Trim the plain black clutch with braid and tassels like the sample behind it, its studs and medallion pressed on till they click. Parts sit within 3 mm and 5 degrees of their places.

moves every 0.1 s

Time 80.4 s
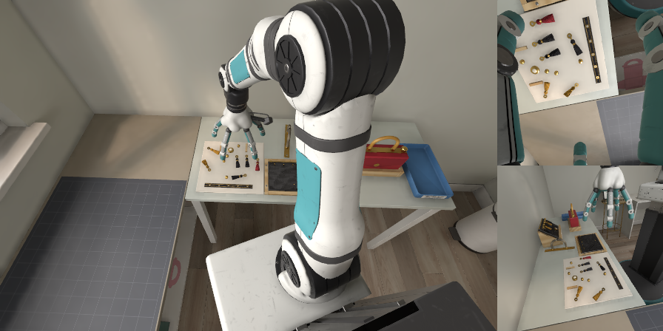C556 R492656383500600500406500466158t500410647i585472647m553573647r447573647l415472647e522533307

R501499499
Ri502499499l498499499
Ri510497495l490497495
Ri519494489l481494489
Ri518494489l482494489
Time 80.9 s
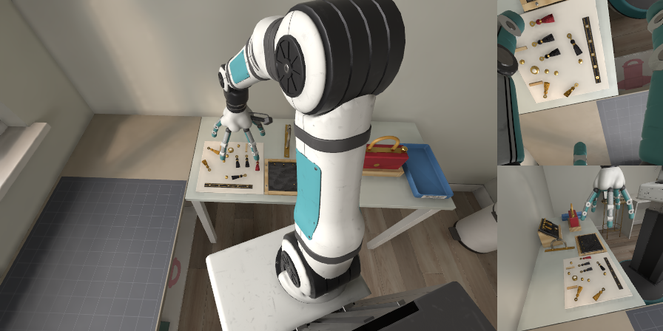C556 R492656383500600500406500466158t500410647i598468640m553573647r447573647l402468640e522533306

Ri516495489l484495489
Ri512496491l488496491
Ri507498494l493498494
Ri504499496l496499496
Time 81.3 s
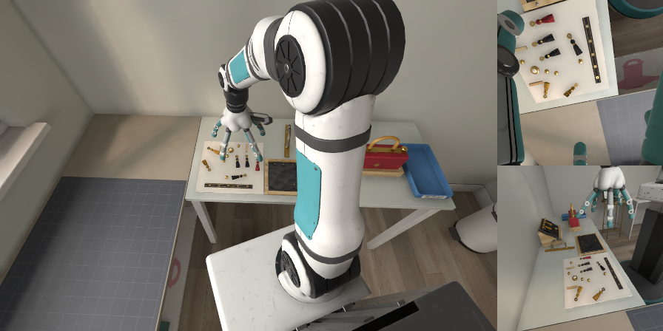C556 R492656383500600500406500466158t500410647i611464631m553573647r447573647l389464631e522533307

hold
R501502499500504500500t500504500m498497500r502497500
R499505499500509500500t500507500m496494500r504494500
R498512498500516500500t500510500m494492500r506492500
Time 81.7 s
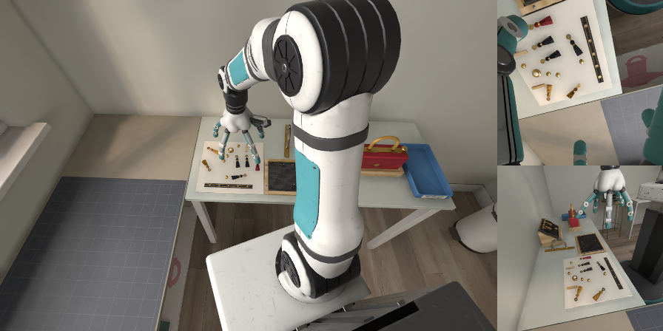C556 R491658383500600500403500476153t500415647i612464629m550568647r450568647l388464629e521534307

R496519497500523500500t500510500m494492500r506492500
R496524496500527501500t500509500m494492500r506491500
R496525496501528501500t500507500m494491500r506491500
R496525496501528500500t500505500m494491500r506491500
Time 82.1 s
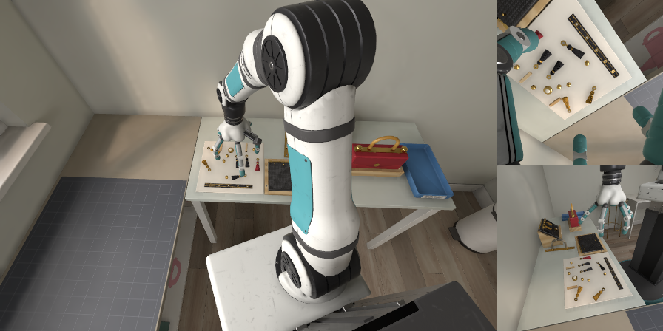C556 R489669382500600500401500516128t500427647i613464629m542558647r458558647l387464629e518536312

R495525495500528500500t500505500m494491500r507491500
R495525496500527500500t500506500m493491500r507491500
R496525497500527500500t500507500m493491500r507491500
R496525497500527501500t500508500m493491500r507491500
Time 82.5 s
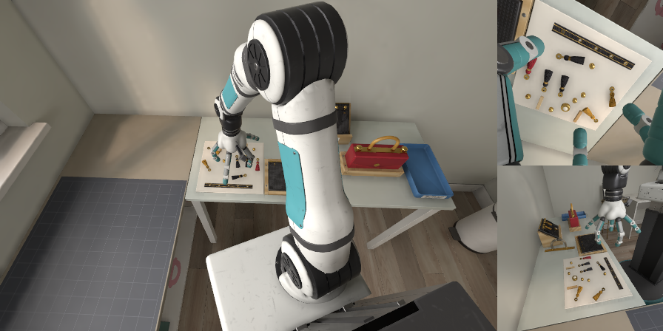C556 R486680380500600500416500555106t500434647i613464629m534547647r466547647l387464629e514540319

R496525496500526501500t500508500m493491500r507491500
R496525496500526500500t500509500m493491500r507491500
R495525496500526500500t500508500m493490500r507490500
R495525497501526500500t500508500m493490500r507490500
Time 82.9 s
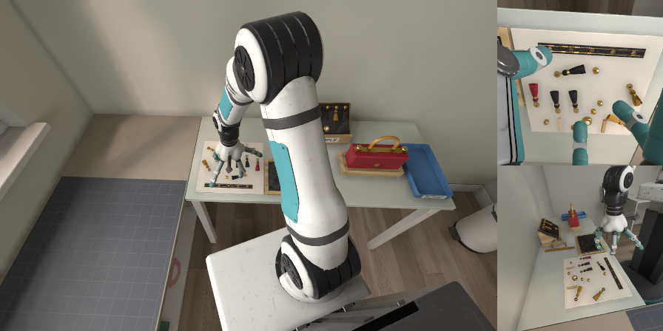C556 R484692379500600500444500583081t500444647i613464629m527537647r474536647l387464629e510546325

R496525497501526500500t500509500m493490500r507490500
R496525496500526501500t500510500m493490500r507490500
R496525496500526501500t500511500m493490500r507490500
R496524497500525500500t500511499m493490499r507490499
